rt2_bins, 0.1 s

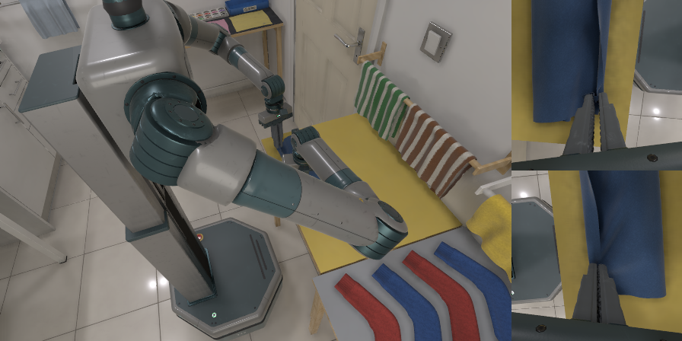R 395 -9 786, 0 14 -99, 97 -24 -4, 2. L 395 210 787, 0 -13 -99, -97 -22 3, 8. Base. Camera 132 -585 1641, 12 63 -77, 95 -30 -9

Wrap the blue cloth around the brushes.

0 128 127 128 128 126 139 254 128 128 129 128 126 117 240 128 128 128
